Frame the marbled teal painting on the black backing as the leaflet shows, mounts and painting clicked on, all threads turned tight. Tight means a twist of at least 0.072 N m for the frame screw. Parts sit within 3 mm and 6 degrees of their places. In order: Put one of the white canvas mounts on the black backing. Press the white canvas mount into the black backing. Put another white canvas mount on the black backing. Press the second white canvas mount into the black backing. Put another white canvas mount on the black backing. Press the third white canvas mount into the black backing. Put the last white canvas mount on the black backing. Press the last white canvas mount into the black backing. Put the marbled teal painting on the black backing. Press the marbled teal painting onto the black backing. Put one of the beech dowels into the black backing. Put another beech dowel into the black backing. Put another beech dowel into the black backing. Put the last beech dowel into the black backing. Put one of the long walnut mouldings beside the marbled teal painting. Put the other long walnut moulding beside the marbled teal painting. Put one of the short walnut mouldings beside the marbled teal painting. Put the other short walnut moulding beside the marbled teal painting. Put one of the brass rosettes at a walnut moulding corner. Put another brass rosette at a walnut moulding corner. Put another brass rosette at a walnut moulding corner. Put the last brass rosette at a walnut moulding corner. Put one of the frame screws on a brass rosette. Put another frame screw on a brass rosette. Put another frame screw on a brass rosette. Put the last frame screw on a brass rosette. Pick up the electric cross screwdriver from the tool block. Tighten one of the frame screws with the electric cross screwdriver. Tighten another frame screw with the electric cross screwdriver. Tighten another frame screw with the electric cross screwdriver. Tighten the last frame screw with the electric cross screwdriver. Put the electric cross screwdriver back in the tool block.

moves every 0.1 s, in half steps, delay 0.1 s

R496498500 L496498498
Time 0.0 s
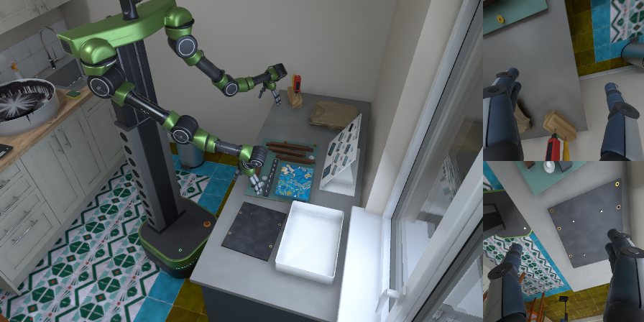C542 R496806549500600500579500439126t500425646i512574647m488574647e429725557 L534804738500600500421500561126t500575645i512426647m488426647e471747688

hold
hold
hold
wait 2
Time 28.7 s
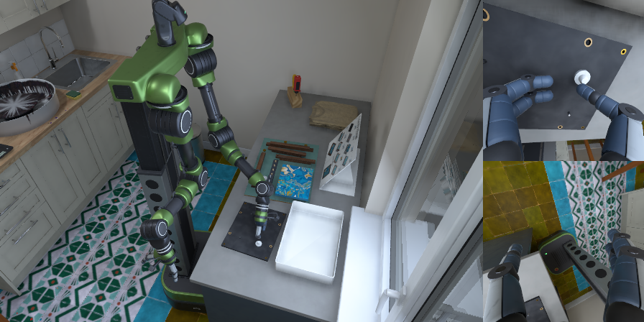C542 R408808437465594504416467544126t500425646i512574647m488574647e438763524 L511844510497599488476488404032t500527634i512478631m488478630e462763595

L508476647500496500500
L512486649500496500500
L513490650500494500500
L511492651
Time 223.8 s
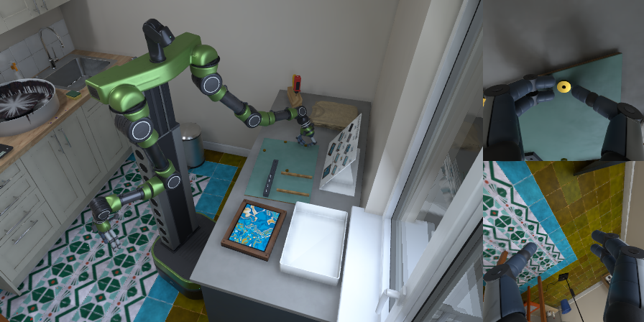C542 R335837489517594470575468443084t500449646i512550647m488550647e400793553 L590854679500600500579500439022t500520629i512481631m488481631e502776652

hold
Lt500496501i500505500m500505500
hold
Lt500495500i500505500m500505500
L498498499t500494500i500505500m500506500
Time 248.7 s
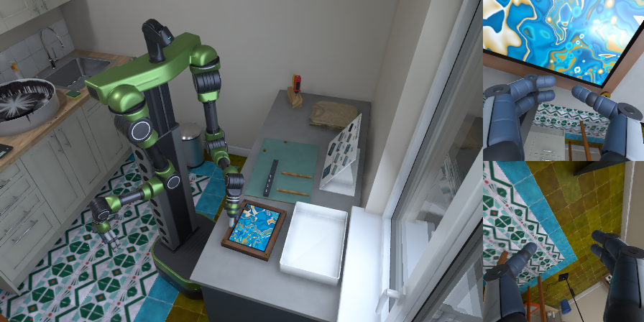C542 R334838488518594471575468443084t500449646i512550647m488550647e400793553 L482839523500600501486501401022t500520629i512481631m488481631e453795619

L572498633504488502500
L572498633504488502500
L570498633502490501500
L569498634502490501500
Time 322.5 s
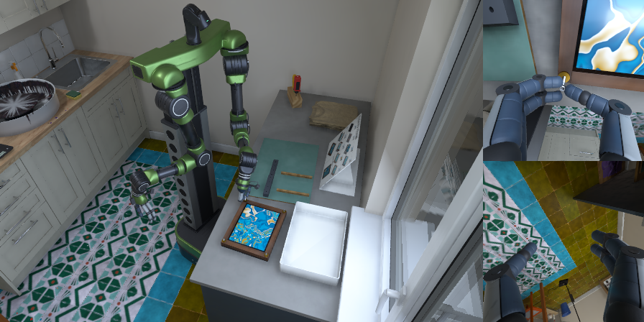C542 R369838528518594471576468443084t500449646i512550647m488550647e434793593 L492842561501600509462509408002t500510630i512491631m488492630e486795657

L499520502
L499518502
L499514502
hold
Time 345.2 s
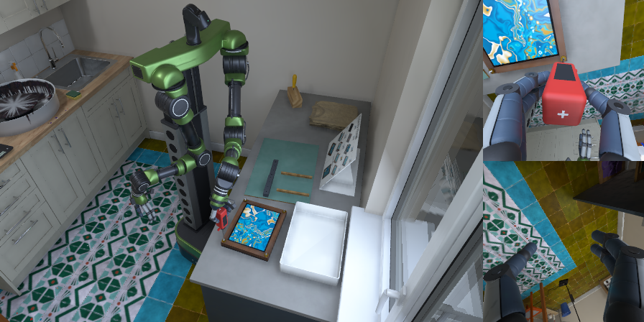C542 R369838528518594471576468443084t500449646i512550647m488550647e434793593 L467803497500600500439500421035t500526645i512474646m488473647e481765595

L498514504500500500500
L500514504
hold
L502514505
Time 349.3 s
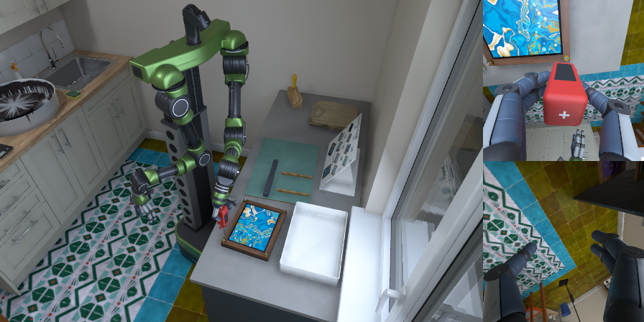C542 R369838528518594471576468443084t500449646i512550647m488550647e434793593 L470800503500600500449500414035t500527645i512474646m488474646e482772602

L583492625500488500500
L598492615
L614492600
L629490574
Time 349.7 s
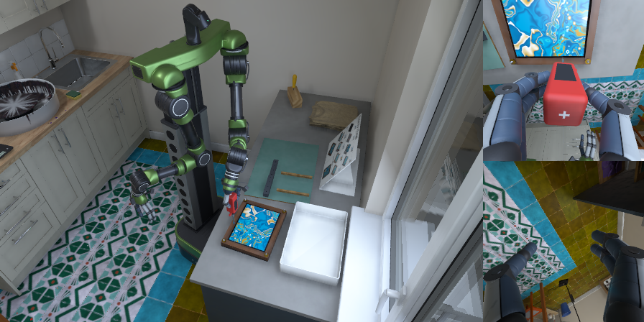C542 R369838528518594471576468443084t500449646i512550647m488550647e434793593 L483799521500600500454500411035t500527645i512474646m488474646e488782616

L639488552503502499500
L648486534503506499500
L651486527502508501500
L652486529500508500500
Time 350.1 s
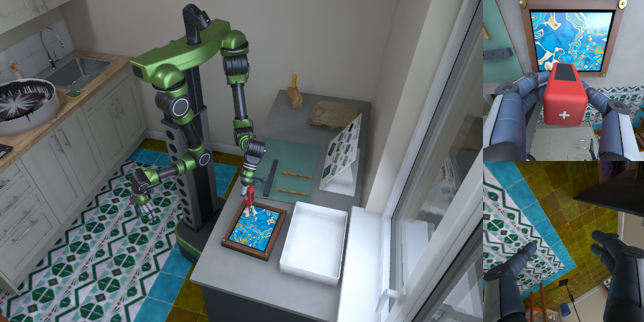C542 R369838528518594471576468443084t500449646i512550647m488550647e434793593 L504798529500600501453501412035t500527645i512474646m488474646e497782618

L649488535
L645490544500504500500
L640492550500504500500
L621498548
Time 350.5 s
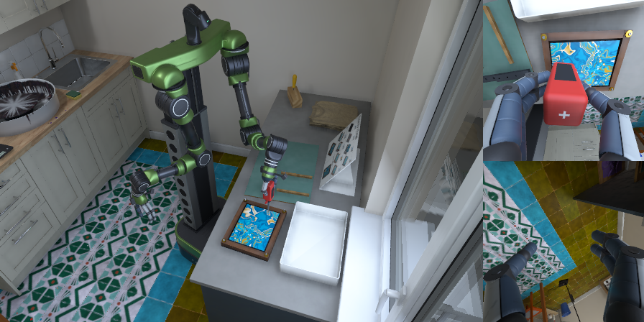C542 R369838528518594471576468443084t500449646i512550647m488550647e434793593 L527797534500600501450500413035t500527645i512474646m488474646e506781619

L598504542
L563506530
hold
hold
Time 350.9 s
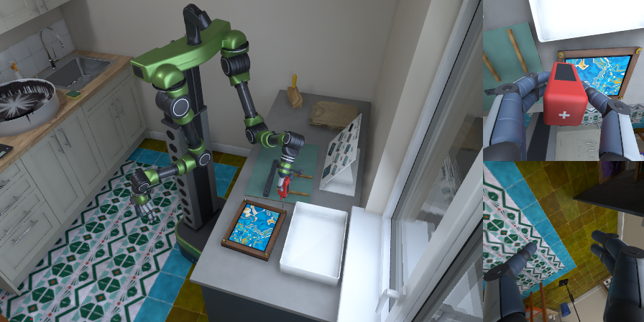C542 R369838528518594471576468443084t500449646i512550647m488550647e434793593 L542797539499600501449500414035t500527645i512474646m488474646e511780621

hold
hold
L501508503
L500520504497500501500
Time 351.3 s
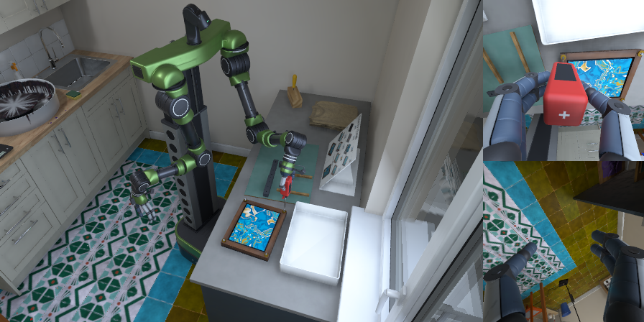C542 R369838528518594471576468443084t500449646i512550647m488550647e434793593 L543798540500600501449500414035t500527645i512474646m488474646e512780621

L500528504
L500528504
L498522504499500502500
L498516504
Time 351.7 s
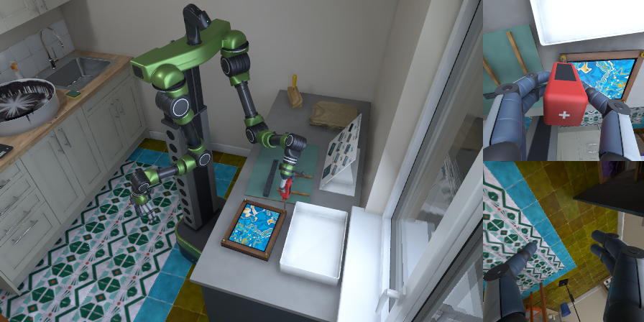C542 R369838528518594471576468443084t500449646i512550647m488550647e434793593 L543802540499600500449499414035t500527645i512474646m488474646e511781623

L499514502
L499518502
Li500526491
L500518504
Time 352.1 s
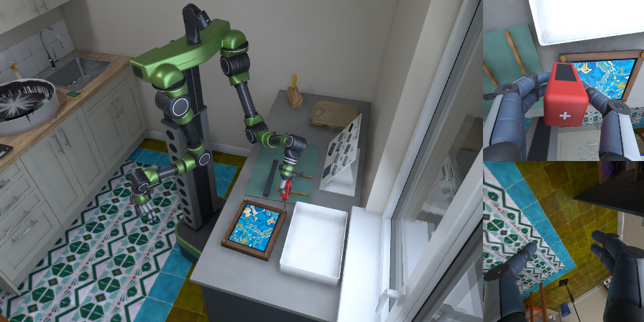C542 R369838528518594471576468443084t500449646i512550647m488550647e434793593 L543803540499600499449499414035t500527645i512474645m488474646e511781623

L500518504
hold
hold
hold
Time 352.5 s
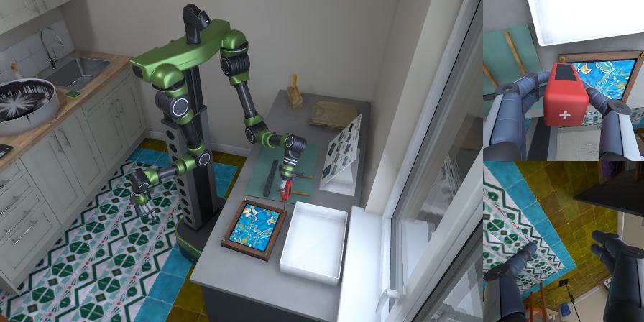C542 R369838528518594471576468443084t500449646i512550647m488550647e434793593 L543803540499600499449499414035t500527645i512474646m488474646e511781623

hold
hold
L500516504
hold
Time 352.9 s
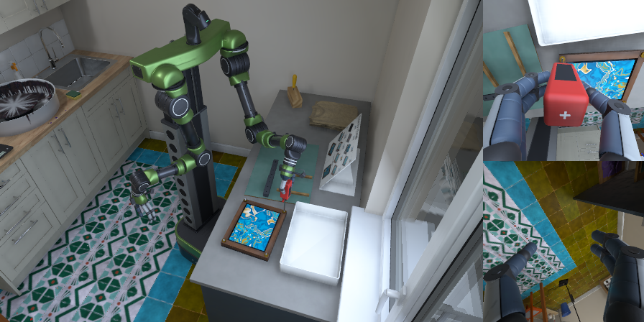C542 R369838528518594471576468443084t500449646i512550647m488550647e434793593 L543803540499600499449499414035t500527645i512474646m488474646e511781623

L497516505
L497516505
hold
hold
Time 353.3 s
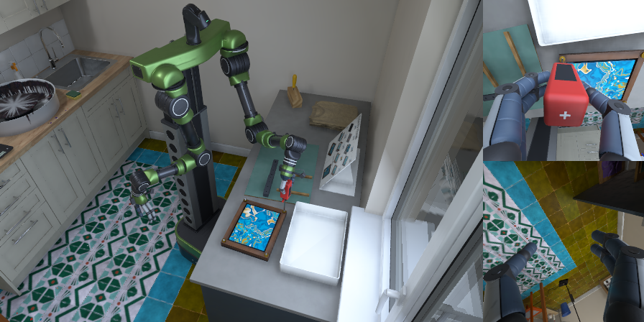C542 R369838528518594471576468443084t500449646i512550647m488550647e434793593 L543804540499600499449499414035t500527645i512474645m488474646e511781623

L500516504
hold
L500516504
hold
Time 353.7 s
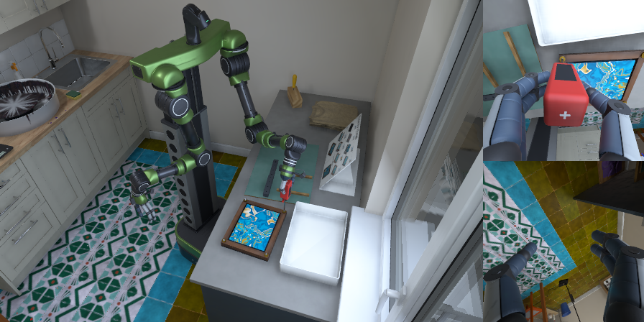C542 R369838528518594471576468443084t500449646i512550647m488550647e434793593 L543804540499600499449499414035t500527645i512474646m488474646e511781623

L497516505
L497516505
hold
hold
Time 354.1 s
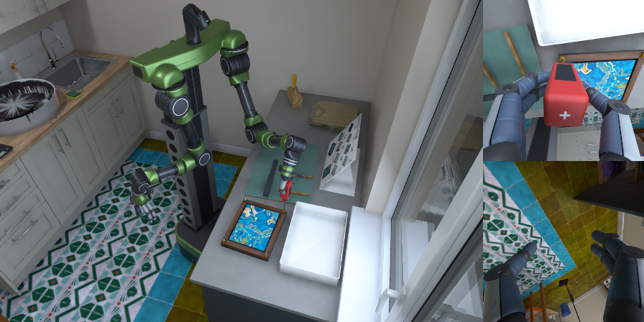C542 R369838528518594471576468443084t500449646i512550647m488550647e434793593 L543804540499600499449499414035t500527645i512474645m488474646e511781623

L500516504
hold
L500516504
hold
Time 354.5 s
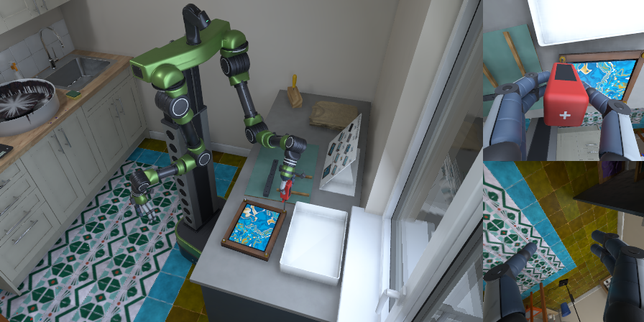C542 R369838528518594471576468443084t500449646i512550647m488550647e434793593 L543804540499600499449499414035t500527645i512474646m488474646e511781623

Lt500469487i500525492m500525492
hold
hold
hold
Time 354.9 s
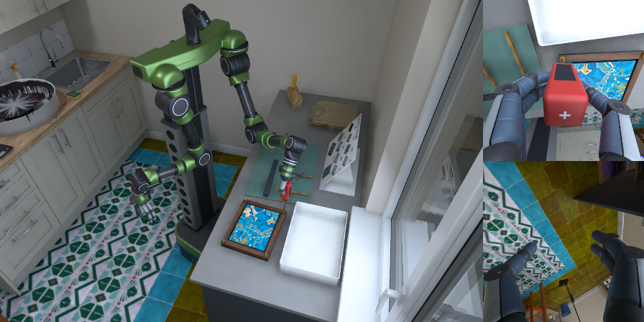C542 R369838528518594471576468443084t500449646i512550647m488550647e434793593 L543804540499600499450499413035t500527645i512474646m488474646e511781623

hold
hold
L500506504500496500500
L500500504500490500500
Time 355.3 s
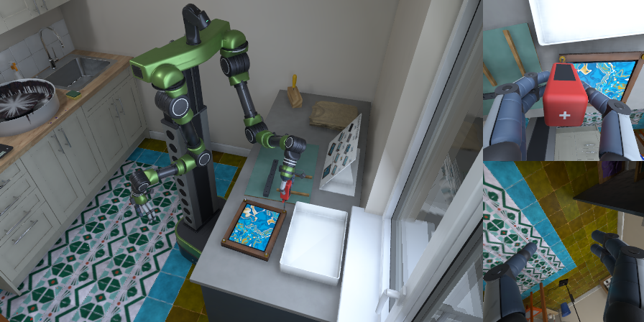C542 R369838528518594471576468443084t500449646i512550647m488550647e434793593 L543804540499600499451499413035t500527645i512474646m488474646e511782623

L499496506500486500500
L497492505500488500500
L487476509500492500500
L469460514500498500500
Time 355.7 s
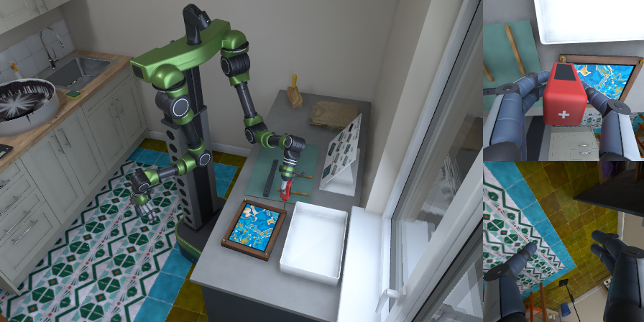C542 R369838528518594471576468443084t500449646i512550647m488550647e434793593 L543804541499600500458499409035t500526645i512474646m488474646e510782624

L436458527500502500500
L404468539500506500500
L380482549500506500500
L369488553500506500500
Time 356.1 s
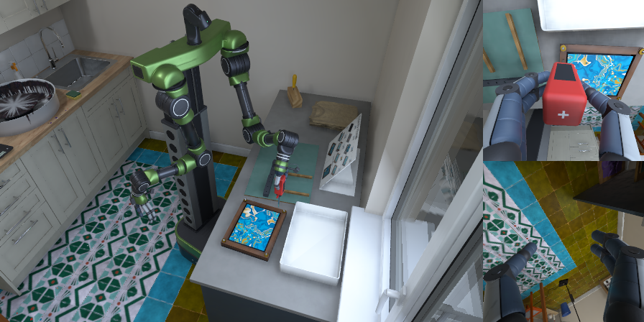C542 R369838528518594471576468443084t500449646i512550647m488550647e434793593 L531798545499600499456499410035t500526645i512474646m488474646e504785628

L365492556500506500500
L367492557500508500500
L367492557
L371494554501508503500
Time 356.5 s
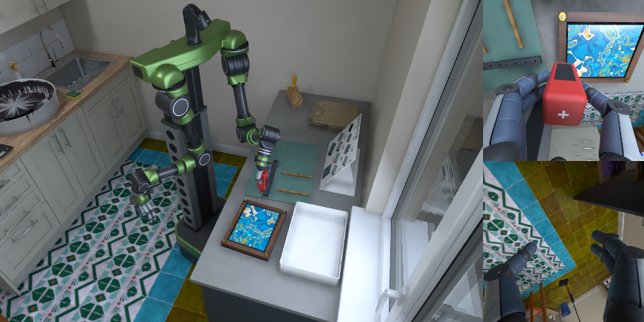C542 R369838528518594471576468443084t500449646i512550647m488550647e434793593 L510797554500600499453499412035t500526645i512474646m488474646e495790637

L387498548501506503500
L408500541501506503500
L441502527
hold
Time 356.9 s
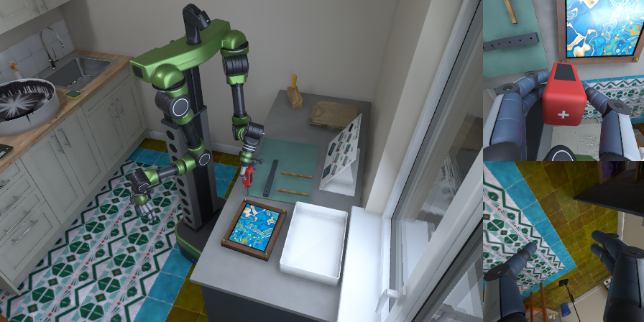C542 R369838528518594471576468443084t500449646i512550647m488550647e434793593 L495798560499600500450499413035t500526645i512474646m488474646e489793644

hold
hold
hold
hold
hold
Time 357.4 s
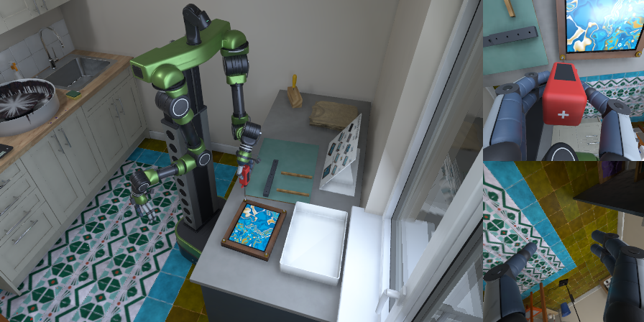C542 R369838528518594471576468443084t500449646i512550647m488550647e434793593 L493798561498600500450499413035t500526645i512474646m488474646e489793644

hold
L496498503
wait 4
L500508504501500498500
L500518504
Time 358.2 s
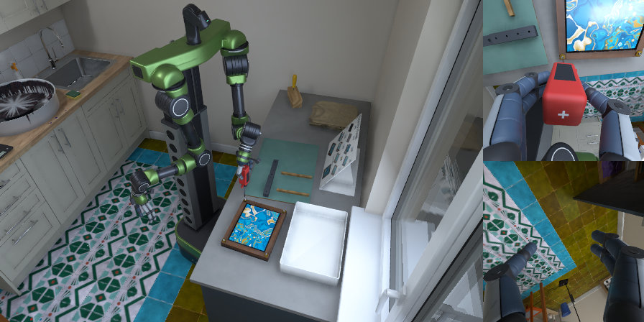C542 R369838528518594471576468443084t500449646i512550647m488550647e434793593 L493798561498600500450499413035t500526645i512474646m488474646e489793644

L500526504
L500524504
L500520504
L500516504
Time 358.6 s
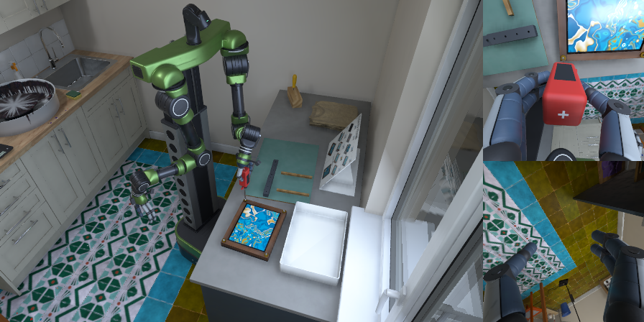C542 R369838528518594471576468443084t500449646i512550647m488550647e434793593 L493802561499600500450500413035t500526645i512474646m488474646e488793646

L499516502
L498516504
hold
L500516504
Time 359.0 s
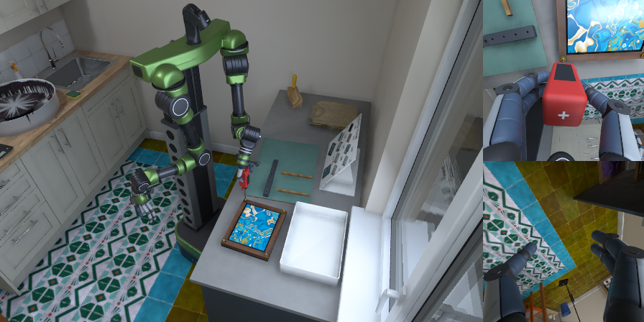C542 R369838528518594471576468443084t500449646i512550647m488550647e434793593 L493803561499600500450499413035t500526644i512474646m488474646e488794647

L501516503
Lt500471488i500526491m500526491
L501516503t500470487
hold
